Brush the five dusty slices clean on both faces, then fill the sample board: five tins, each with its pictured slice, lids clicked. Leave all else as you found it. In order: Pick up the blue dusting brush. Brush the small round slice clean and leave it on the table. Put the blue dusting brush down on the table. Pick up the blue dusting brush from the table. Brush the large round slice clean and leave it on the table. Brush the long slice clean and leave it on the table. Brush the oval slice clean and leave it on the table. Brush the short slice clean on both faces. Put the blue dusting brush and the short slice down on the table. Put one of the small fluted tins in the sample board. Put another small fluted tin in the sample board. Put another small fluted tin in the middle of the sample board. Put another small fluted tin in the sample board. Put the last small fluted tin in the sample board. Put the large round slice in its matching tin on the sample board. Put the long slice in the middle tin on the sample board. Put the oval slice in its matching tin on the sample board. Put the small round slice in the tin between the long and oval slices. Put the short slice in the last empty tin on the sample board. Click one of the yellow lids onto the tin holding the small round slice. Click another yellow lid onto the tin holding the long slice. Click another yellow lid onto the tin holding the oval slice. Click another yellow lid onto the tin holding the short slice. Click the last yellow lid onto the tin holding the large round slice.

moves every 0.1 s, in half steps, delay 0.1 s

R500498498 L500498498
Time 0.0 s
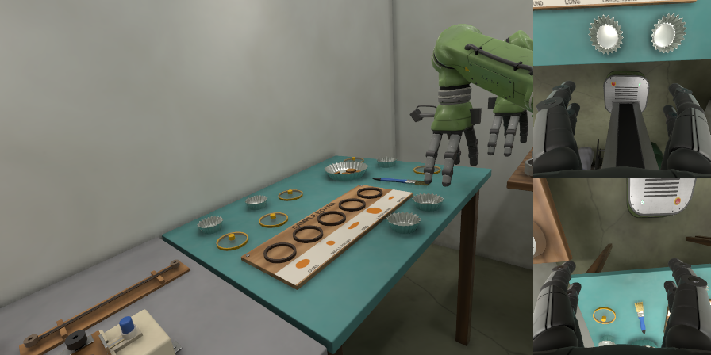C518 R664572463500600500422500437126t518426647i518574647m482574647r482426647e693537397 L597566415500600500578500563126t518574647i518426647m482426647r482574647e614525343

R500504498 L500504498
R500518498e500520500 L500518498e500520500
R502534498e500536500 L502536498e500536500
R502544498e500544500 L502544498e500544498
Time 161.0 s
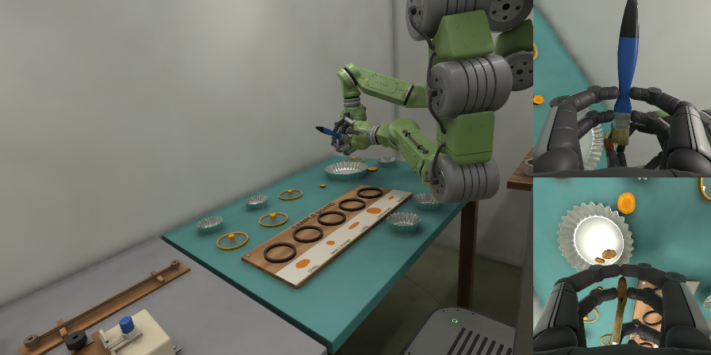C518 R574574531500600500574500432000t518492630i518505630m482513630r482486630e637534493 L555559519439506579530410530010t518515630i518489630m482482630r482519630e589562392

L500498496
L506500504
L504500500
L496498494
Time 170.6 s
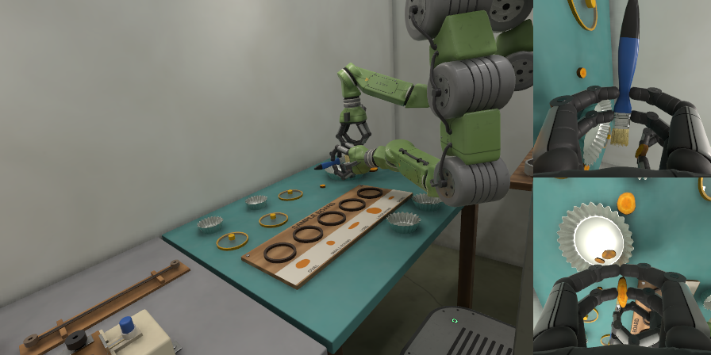C518 R574574531500600500574500432000t518491630i518504630m482513630r482486630e637534493 L552582514441521578488402517010t518515630i518489630m482482630r482519630e591562389

Li499510494m499508496r499491496
Li499510494m499508497r499491496
Li499510494m499508497r499491496
L498498496i499510494m499508497r499491496
L470498476i499510494m499508496r499491496
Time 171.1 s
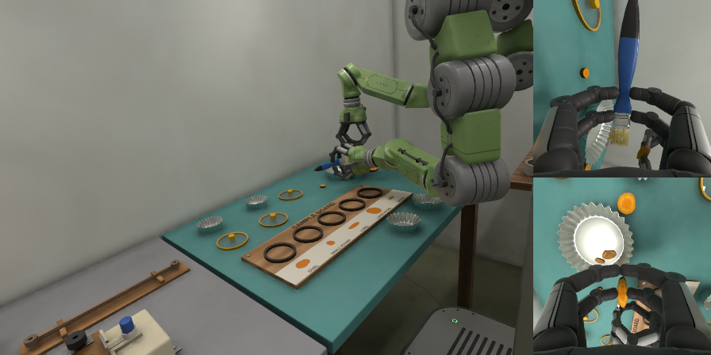C518 R574574531500600500574500432000t518491630i518504630m482513630r482486630e637534493 L551582514441522578486403518010t518515630i518489630m482482630r482519630e591562389

Ri500498498 L443494455500500502500i499510494m499508496r499491496
L435480449496498508500i499510494m499508496r499491496
R500504494502496500500 L441460455490496514500i499510494m499508496r499491496
R486526478510474496500i500498499 L446442465486494522500i499510494m499508497r499491496
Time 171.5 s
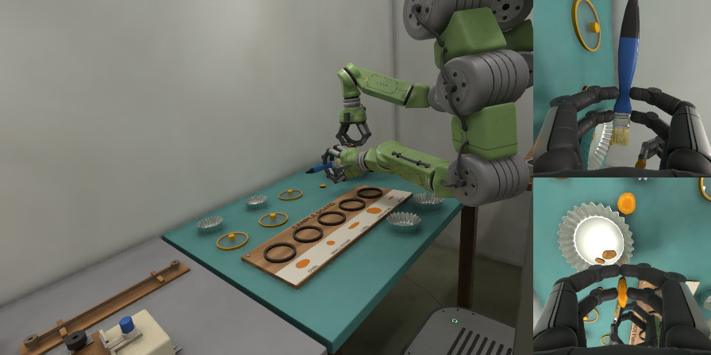C518 R574574531500600500574500432000t518491630i518504630m482513630r482486630e637534493 L542581507441522577488403519010t518515630i518489630m482482630r482519630e596560384

R470552460520452490500 L452432471482492526500i499510494m499508497r499491496
R461566450526440488500 L454428475480492528500i499510494m499508497r499491496e512500510
R461568448526440488500 L454426475480492528500i499510494m499508496r499491496e510500514
R469568456522448490500 L454426473480492528500i499510494m499508496r499491496e510500516
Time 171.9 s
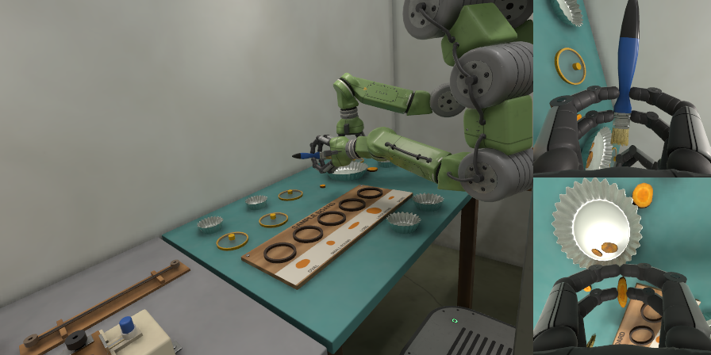C518 R569583524504599512590502456000t518491630i518504630m482513630r482486630e636538488 L531568501434521572503405531010t518515630i518489630m482482630r482519630e601558384

R478568468516460494500 L460432476482494526500i499510494m499508496r499491496
R490568482510478498500 L476458486488496516500i499510494m499508497r499491497
R498564492 L492482494i499510494m499508497r499491497
R502548500 Li499510494m499508497r499491496
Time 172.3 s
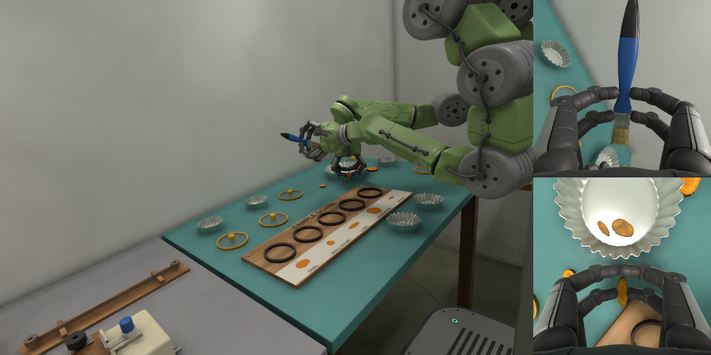C518 R564597518504597525599500484000t518491630i518504630m482513630r482486630e635544483 L523555496428519567517411543010t518515630i518489630m482482630r482519630e602558387

R502532500 Li499510494m499508496r499491496
Li499510494m499508496r499491496
Li499510494m499508496r499491496
Li499510494m499508497r499491496
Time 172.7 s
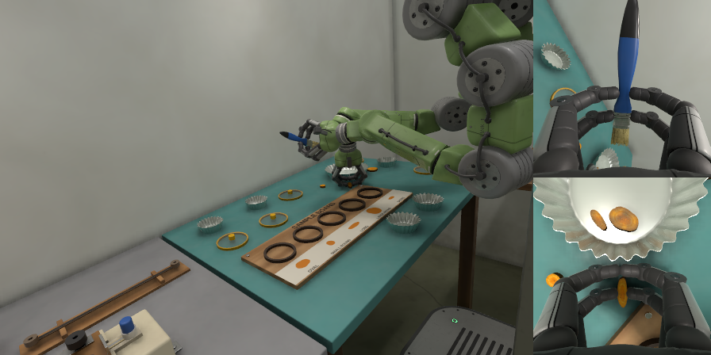C518 R563605518504597526599500484000t518491630i518504630m482513630r482486630e636547483 L522555496427518566517411543010t518515630i518489630m482482630r482519630e602558387

R502500500 Li499510494m499508497r499491496
R502500500 Li499510494m499508497r499491496
Rt500498500i500503500m500500499r500500499 Li499510494m499508496r499491496
Rt500490502i500512501m500506500r500495500 Li499510494m499508496r499491496
Rt500486501i500518501m500509500r500491500 Li499510494m499508496r499491496
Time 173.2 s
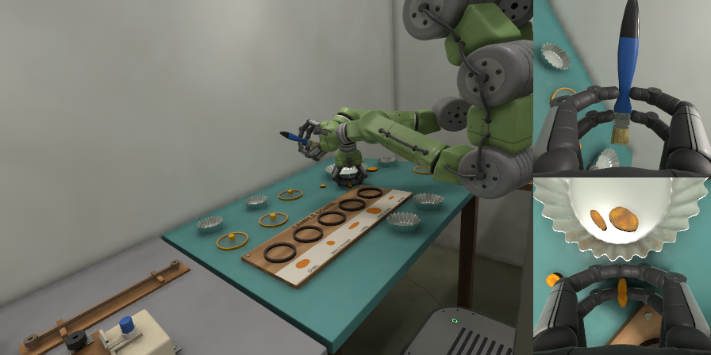C518 R564605518504597526599500484000t518491630i518505630m482513630r482486630e636547483 L522555496427518566517411543010t518515630i518489630m482482630r482519630e602558387

Rt500488500i500516500m500509500 Li499510494m499508496r499491496
Ri500510500m500505500 Li499510494m499508496r499490496
Ri500504500 Li499510494m499508497r499490496
Ri500501500 Li499510494m498508497r499490496
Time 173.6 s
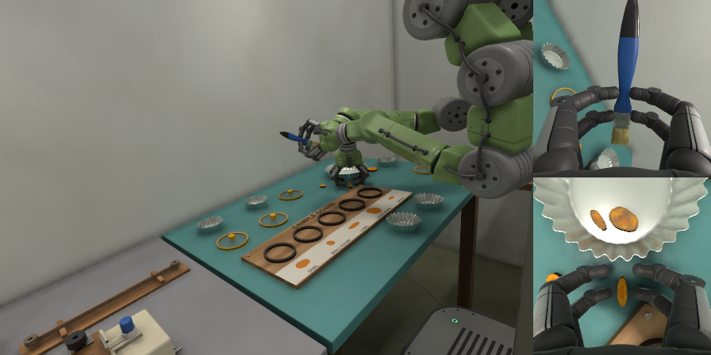C518 R564605518504597526599500484029t518477631i518522631m482522630r482478630e636547483 L522555496427518566517411543010t518515630i518489630m482482630r482519630e602558387

Li499510494m498508496r498491496
Rt500501500 Li499510494m498508496r498491496
R502494500 Li499510494m498508496r498491496
R502474500e498486500 Li499510494m498508496r498490496
R502452500e498476502 Li499510494m498508496r498490496e500502500
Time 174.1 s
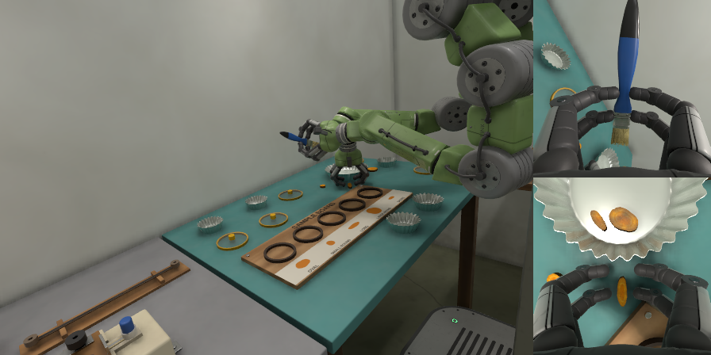C518 R564604518504597526599500484030t518477630i518523631m482523630r482477631e636547483 L522555496427518566517411543010t518515630i518489630m482482630r482519630e602558387

R502438508498498500500 Li499510494m498508496r498490496
R508442520496496500500 Li499510494m498508497r498490496
R513464546490492500500 Li499510494m498508497r498490496
R519494568484486500500 Li499510494m498508497r498490496
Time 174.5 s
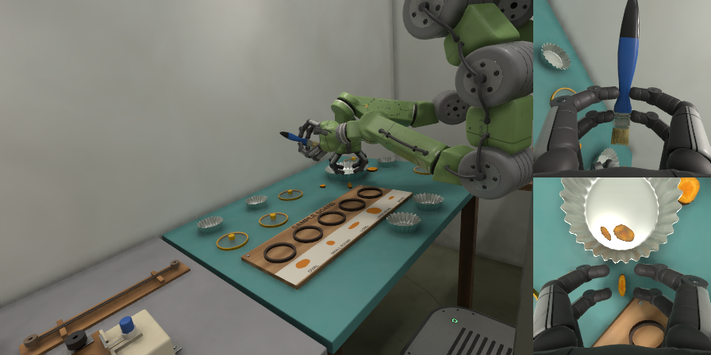C518 R564593521503597524599501486030t518477630i518523631m482523630r482477631e636542484 L522555496427518566517411543010t518515630i518489630m482482630r482519630e602558387

R521512580482484502500 Li499510494m498508496r498491496
R519514576484486502500 Li499510494m498508496r498491496
R513510550490490502500 Li498510494m498508496r498490496
R508504524496494502500 Li498510494m498508496r498490496
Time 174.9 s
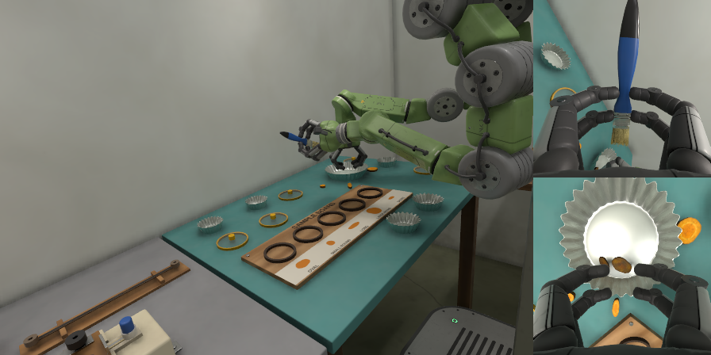C518 R568595536501599512600500496030t518477630i518523631m482523630r482477631e635541491 L522555496427518566517411543010t518515630i518489630m482482630r482519630e602558387

Li498510494m498508497r498490496
R502498500500500500500 Li498510494m498508497r498490496
Li498510494m498508497r498490496
Li498510494m498508496r498490496
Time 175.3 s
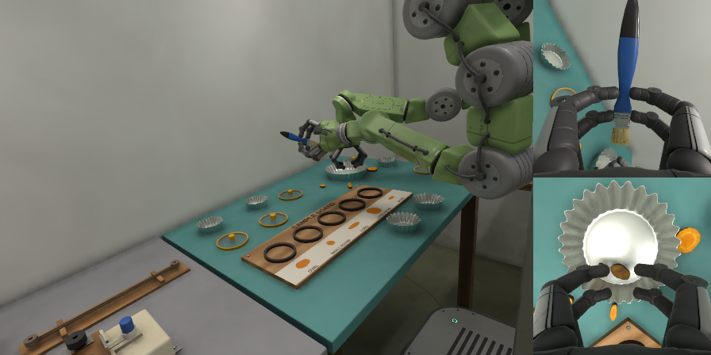C518 R568595538500599510600500498030t518477630i518523631m482523630r482477631e635541493 L522555496427518566517411543010t518515630i518489630m482482630r482519630e602558387

Rt500503500i500497500m500497500r500503500 Li498510494m498508496r498490496
Rt500505500i500495500m500495500r500505500 Li498510494m498508496r498490496
Ri500495500 Li498510494m498508496r498490496
Rt500503500i500495500m500495500r500505500 Li498510494m498508497r498490496
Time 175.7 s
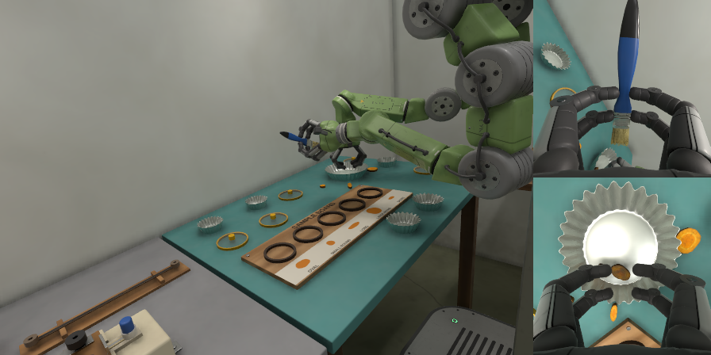C518 R568595538500599510600500498023t518481630i518520631m482519630r482480631e635541493 L522555496427518566517411543010t518515630i518489630m482482630r482519630e602558387

Rt500502500i500495500m500495500r500505500 Li498510494m498508497r498490496
Rt500502500i500495500m500495500r500505500 Li498510494m498508497r498490496
Rt500503500i500495500m500495500r500505500 Li498510494m498508496r498490496
Rt500503500i500495500m500495500r500505500 Li498510494m498508496r498490496
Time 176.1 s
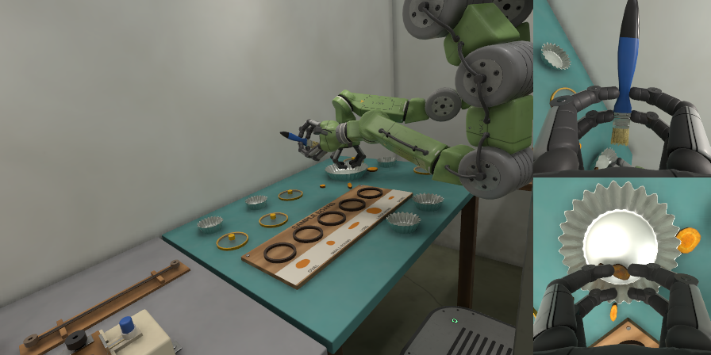C518 R568595538500599510600500498015t518484630i518514631m482514630r482486631e635541493 L522555496427518566517411543010t518515630i518489630m482482630r482519630e602558387

Rt500504500i500495500m500495500r500505500 Li498510494m498508496r498490496
Rt500504500i500495500m500495500r500505500 Li498510494m498508497r498490496
Rt500504500i500495500m500495500r500505500 Li498510494m498508497r498490496
Rt500504500i500495500m500495500r500505500 Li498510494m498508497r498490496
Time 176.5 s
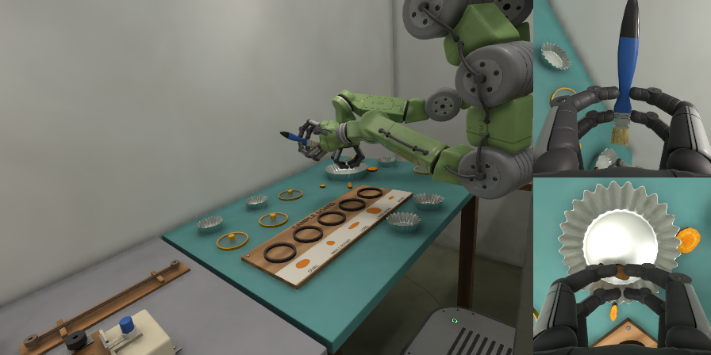C518 R568595538500599510600500498004t518488631i518509631m482508630r482492631e635541493 L522555496427518566517411543010t518515630i518489630m482482630r482519630e602558387

Rt500504500i500496500 Li498510494m498508496r498490496
Rt500504500 Li498510494m498508496r498490496
R500500498500502500500t500505500 Li498510494m498508496r498490496
R496512500500512500500t500501499i500496498m500496498r500504498 Li498510494m498508497r498490496
R492526500500522500500t500502498i500495497m500494497r500506497 Li498510494m498508497r498490496
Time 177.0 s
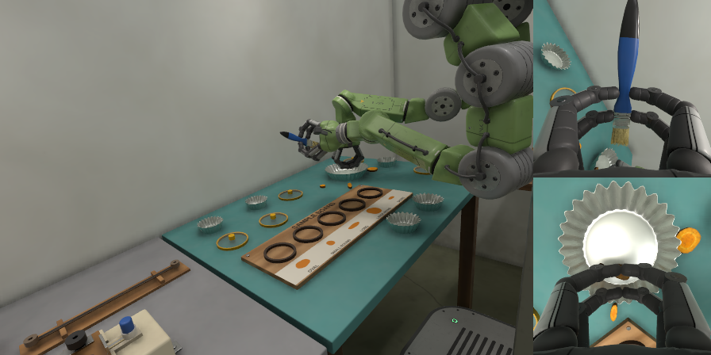C518 R568595538500599510600500498000t518493631i518506632m482506632r482493632e635541493 L522555496427518566517411543010t518515630i518489630m482482630r482519630e602558387

R492532500500524500500 Li498510494m498508497r498490496
R494528500500520500500 Li498510494m498508496r498490496
R498522500500512500500 Li498510494m498508496r498490496
R500518500 Li498510494m498508496r498490496
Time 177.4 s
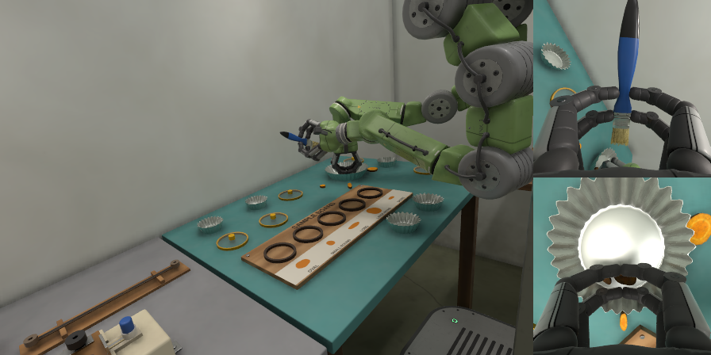C518 R567601538502599510598500482000t518492631i518505631m482506631r482494631e633542494 L522555496427518566517411543010t518515630i518489630m482482630r482519630e602558387

Rm500496497r500505497 Li498510494m498508496r498490496
R502502502 Li498510494m498508496r498490496
R504500514t500502499r500504498 Li498510494m498508497r498490496
R506500530i500497498m500496498r500504498 Li498510494m498508497r498490496
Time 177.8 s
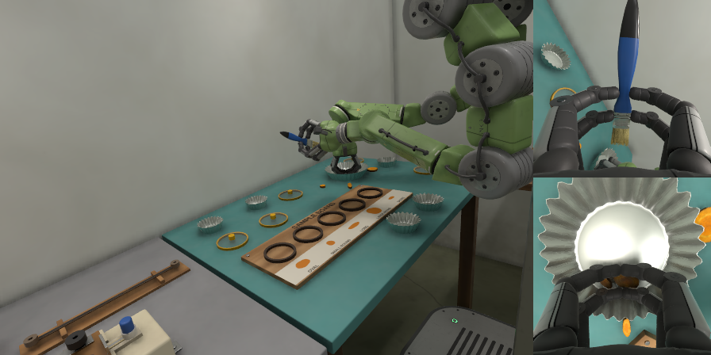C518 R566603538502599510598500480000t518492631i518505631m482506631r482494631e632543494 L522555496427518566517411543010t518515630i518489630m482482630r482519630e602558387

R508500538t500501499 Li498510494m498508497r498490496
R506500536m500497498r500503498 Li498510494m498508496r498490496
R504500522 Li498510494m498508496r498490496
Li498510494m498508496r498490496
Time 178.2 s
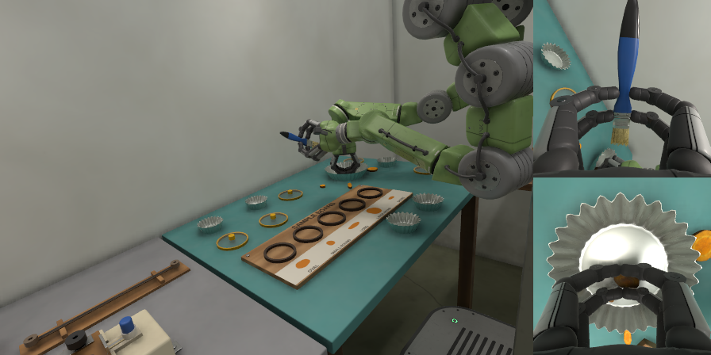C518 R567604545502600510598500480000t518492631i518505631m482506631r482494631e631542497 L522555496427518566517411543010t518515630i518489630m482482630r482519630e602558387

Li498510494m498508496r498490496
Rr500503498 Li498510494m498508496r498490496
Li498510494m498508496r498490496
Rm500498498r500502498 Li498510494m498508496r498490496
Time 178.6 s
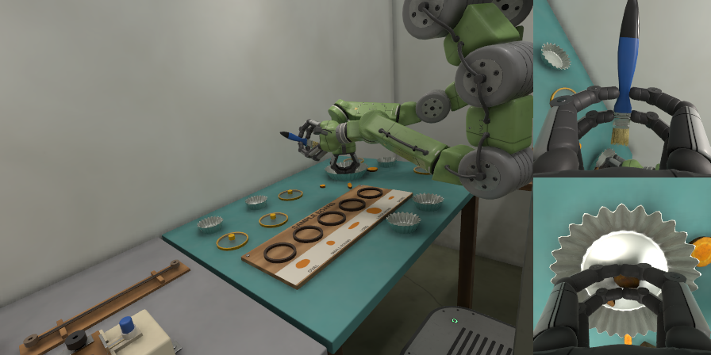C518 R567604546502599510598500480000t518492631i518505631m482506630r482494631e631542498 L522555496427518566517411543010t518515630i518489630m482482630r482519630e602558387

R502494500i500498498 Li498510494m498508496r498490496
R502466500t500496499i500503499m500504499r500496499 Li498510494m498508496r498490496
R502438498502504500500t500488501i500514500m500514501r500486501 Li498510494m498508497r498490496
R504440496502520498500t500483502i500520501m500520501r500480501 Li498510494m498508497r498490496
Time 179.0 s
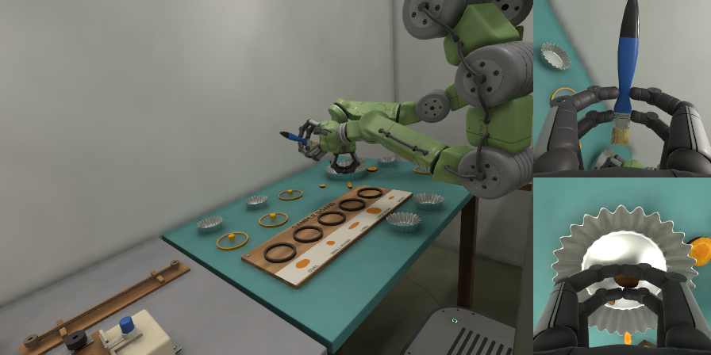C518 R567601546502599510598500480000t518491630i518505630m482507630r482493630e631541498 L522555496427518566517411543010t518515630i518489630m482482630r482519630e602558387

R504460496502540496500t500486502i500518501m500517501r500483501 Li498510494m498508496r498490496
R506482496502558494500 Li498510494m498508496r498490496
R506496496502568494500t500498500m500503500 Li498510494m498508496r498490496
R508502496502572492500t500500499i500501500r500499500 Li498510494m498508496r498490496
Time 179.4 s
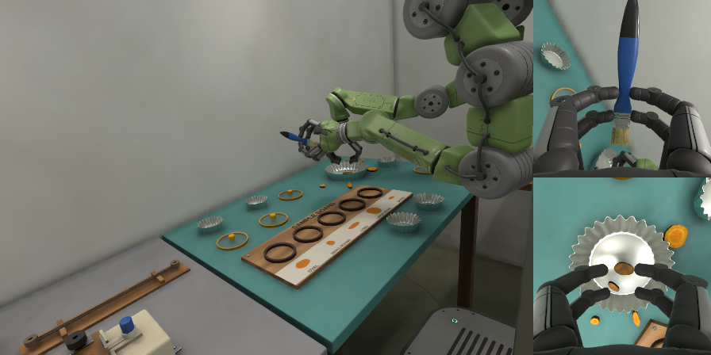C518 R568592545507599511590498456034t518474632i518524631m482526631r482474631e629538498 L522555496427518566517411543010t518515630i518489630m482482630r482519630e602558387

R508502496504572492500r500501500 Li498510494m498508496r498490496
R508502496504572494500t500501499 Lt500495498i498510494m498508496r498490496
R510504494504572494500m500499500 Li498510494m498508496r498490496
R510502496504572494500 Li498510495m498508497r498490496
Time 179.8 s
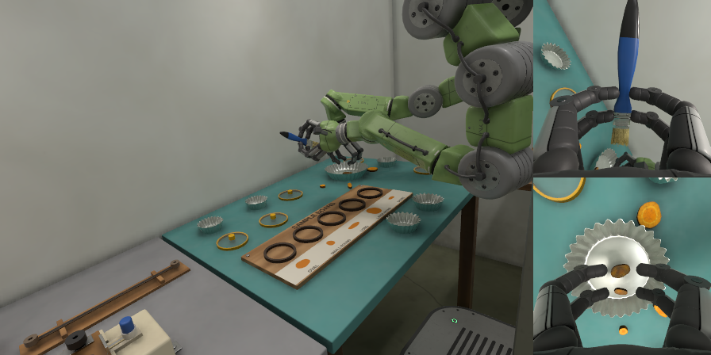C518 R570593545516598507556496417035t518474631i518526631m482526631r482474631e625537500 L522555496427518566517411543010t518515630i518489630m482482630r482519630e602558387

R508502496504572494500m500499500r500501500 Li498510494m498508497r498490496
R508502496502572494500 Li498510494m498508497r498490496
R510504496502570494500 Li498510494m498508496r498490496
R510502496504568494500 Li498510494m498508496r498490496
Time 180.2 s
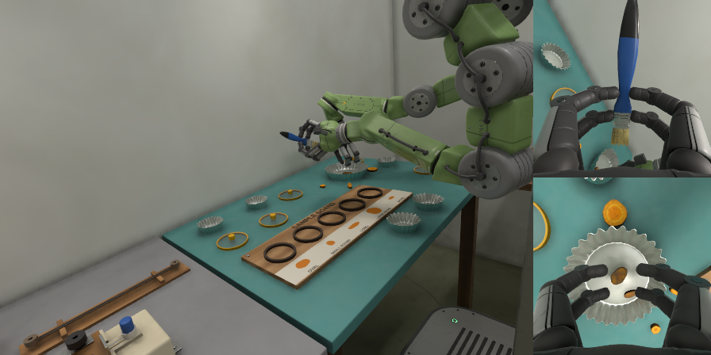C518 R571594544522597499506497400035t518475631i518526631m482525631r482475631e622537503 L522555496427518566517411543010t518515630i518489630m482482630r482519630e602558387

R508500496504562494500 Li498510494m498508496r498490496
R506500498502540496500 Li498510494m498508497r498490496
R504500498500520498500 Li498510494m498508497r498490496
Li498510494m498508497r498490496
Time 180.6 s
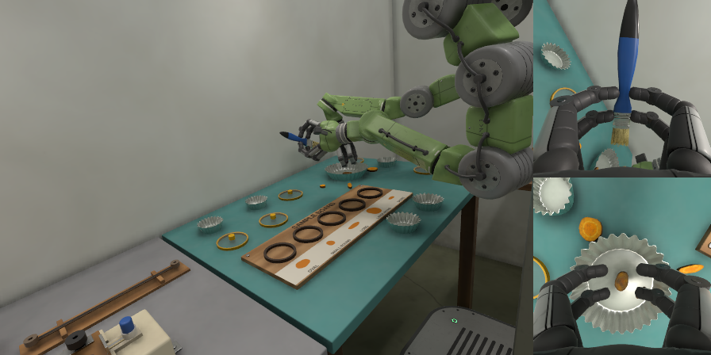C518 R573594543524597491465500406035t518475631i518526631m482525631r482475631e622537505 L522555496427518566517411543010t518515630i518489630m482482630r482519630e602558387

Li498510494m498508496r498490496
Li498510494m498508496r498490496
Li498510494m498508496r498490496
Rt500502500i500497500m500497500r500503500 Li498510494m498508497r498490496
Rt500504500i500495500m500495500r500505500 Li498510494m498508497r498490496
Rt500504500i500495500m500495500r500505500 Li498510494m498508497r498490496
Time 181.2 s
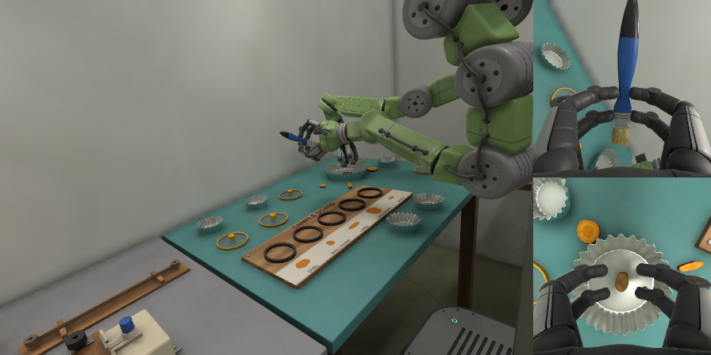C518 R573594543524596490462500407034t518475631i518525631m482525631r482475631e621537506 L522555496427518566517411543010t518515630i518489630m482482630r482519630e602558387

Rt500503500i500495500m500495500r500505500 Li498510494m498508496r498490496
Rt500503500i500495500m500495500r500505500 Li498510494m498508496r498490496
Ri500495500m500495500r500505500 Li498510494m498508496r498490496
Rt500503500i500495500m500495500r500505500 Li498510494m498508497r498490496
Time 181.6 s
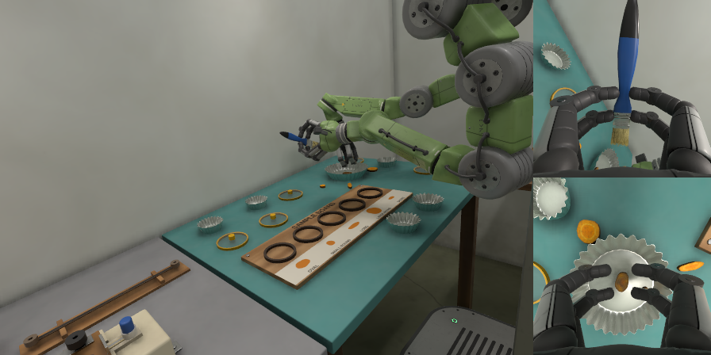C518 R573594543524596490462500407023t518480631i518519631m482519631r482481631e621537506 L522555496427518566517411543010t518515630i518489630m482482630r482519630e602558387

Rt500504500i500495500m500495500r500505500 Li498510494m498508497r498490496
Rt500504500i500494500m500495500r500505500 Li498510494m498508497r498490496
Rt500504500i500494500m500495500r500505500 Li498510494m498508496r498490496
Rt500504500i500494500m500495500r500505500 Li498510494m498508496r498490496
